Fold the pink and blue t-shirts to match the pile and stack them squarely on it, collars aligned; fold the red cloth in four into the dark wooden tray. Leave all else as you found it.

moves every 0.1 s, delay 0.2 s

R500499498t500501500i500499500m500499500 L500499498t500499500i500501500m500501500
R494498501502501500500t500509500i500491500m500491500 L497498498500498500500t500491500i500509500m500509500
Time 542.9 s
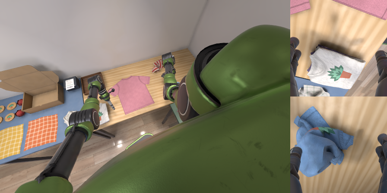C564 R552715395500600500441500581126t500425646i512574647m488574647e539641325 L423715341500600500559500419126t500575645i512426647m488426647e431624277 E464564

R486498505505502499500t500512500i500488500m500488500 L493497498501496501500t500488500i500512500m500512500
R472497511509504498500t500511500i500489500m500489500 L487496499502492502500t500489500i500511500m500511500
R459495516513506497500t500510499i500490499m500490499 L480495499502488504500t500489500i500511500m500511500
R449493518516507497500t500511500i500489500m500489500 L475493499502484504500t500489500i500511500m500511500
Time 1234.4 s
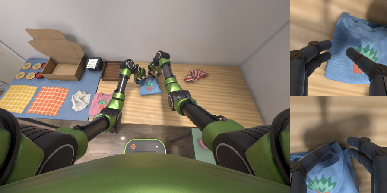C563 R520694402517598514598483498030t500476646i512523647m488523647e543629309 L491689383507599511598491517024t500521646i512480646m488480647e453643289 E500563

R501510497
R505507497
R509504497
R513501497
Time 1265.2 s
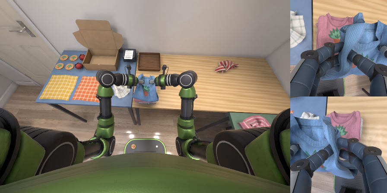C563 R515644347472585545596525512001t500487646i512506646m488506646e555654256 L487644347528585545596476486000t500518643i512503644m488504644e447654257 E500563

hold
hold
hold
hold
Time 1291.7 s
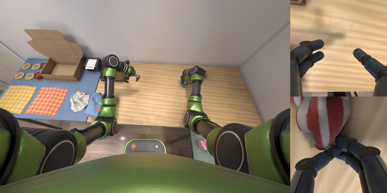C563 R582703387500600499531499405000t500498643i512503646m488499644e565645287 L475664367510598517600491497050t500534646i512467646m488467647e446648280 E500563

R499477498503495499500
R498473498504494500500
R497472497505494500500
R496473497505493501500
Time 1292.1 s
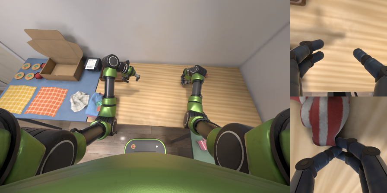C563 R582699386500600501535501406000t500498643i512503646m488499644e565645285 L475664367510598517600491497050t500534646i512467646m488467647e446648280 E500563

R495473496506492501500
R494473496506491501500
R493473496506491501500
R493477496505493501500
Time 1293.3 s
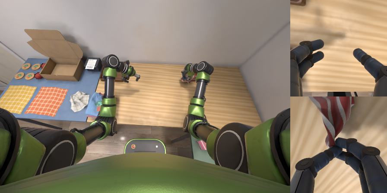C563 R578682385497599513551513415000t500498643i512503646m488499644e565647281 L475664367510598517600491497050t500534646i512467646m488467647e446648280 E500563

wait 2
R499490499502498500500
R498480499504496500500
R496466499507494501500
R494456499509492501500
R492450499511490501500
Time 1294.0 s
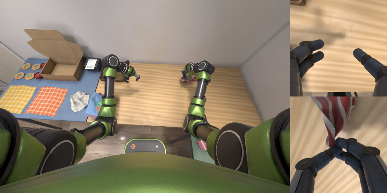C563 R578678385496599516553515416000t500498643i512503646m488499644e565647281 L475664367510598517600491497050t500534646i512467646m488467647e446648280 E500563

R490447498512489501500
R488448497512489501500
R487448497511489501500
R485449497510490500500
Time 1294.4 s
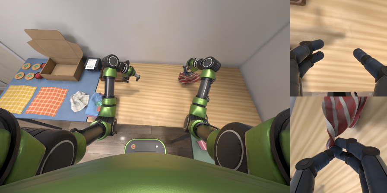C563 R575663385493596527561525425000t500498643i512503646m488499644e565647281 L475664367510598517600491497050t500534646i512467646m488467647e446648280 E500563

R483449497509491500500
R479450496509492499500t500523485
R476451495508493499500
R474452495508493498500
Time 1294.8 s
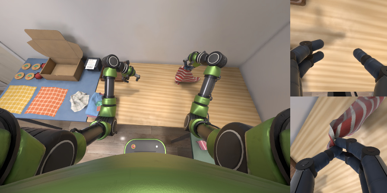C563 R570647384489592537568533435000t500498643i512503646m488499644e566647282 L475664367510598517600491497050t500534646i512467646m488467647e446648280 E500563

R472453494508493498500
R470454494508493499500
R469454494508493499500
R468455494507493499500
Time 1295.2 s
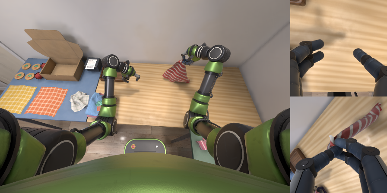C563 R562631383488589544574537444000t500498643i512502646m488499644e565645285 L475664367510598517600491497050t500534646i512467646m488467647e446648280 E500563

R468457494507494498500
R466458494506496499500
R465459494506497499500
R463460494505498499500
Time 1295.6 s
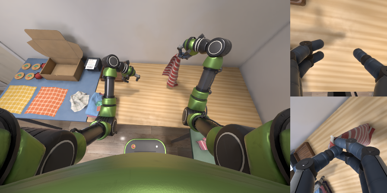C563 R552617382486585550578540452000t500498643i512502646m488499644e563643290 L475664367510598517600491497050t500534646i512467646m488467647e446648280 E500563

R463460494505498499500
R461462494505498499500
R461464495505498499500
R465469495504498499500
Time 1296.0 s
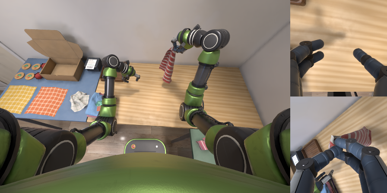C563 R541604380486583555580542457000t500498643i512502646m488499644e559640296 L475664367510598517600491497050t500534646i512467646m488467647e446648280 E500563

R472475496503499499500
R482485497502499500500
R491492498
hold
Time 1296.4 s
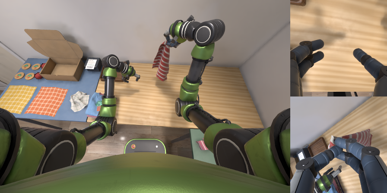C563 R530595379486580558581543460000t500498643i512502646m488499644e554636302 L475664367510598517600491497050t500534646i512467646m488467647e447648280 E500563

hold
hold
hold
hold
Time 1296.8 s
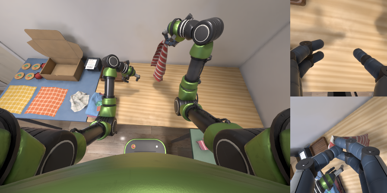C563 R528594379486580558581543461000t500498643i512502646m488499644e552635303 L475664367510598517600491497050t500534646i512467646m488467647e446648280 E500563

hold
R501500498
hold
hold
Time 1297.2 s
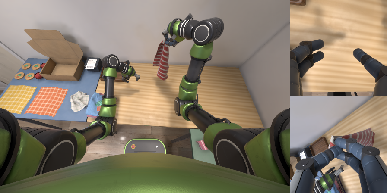C563 R528594379485580558581543461000t500498643i512502646m488499644e552635303 L475664367510598517600491497050t500534646i512467646m488467647e446648280 E500563

hold
hold
hold
hold
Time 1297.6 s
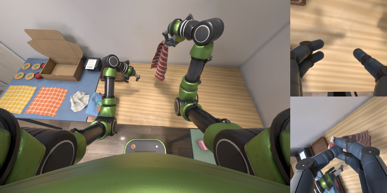C563 R529594379485580558581543461000t500498643i512502646m488499644e552635303 L475664367510598517600491497050t500534646i512467646m488467647e446648280 E500563

hold
hold
hold
hold
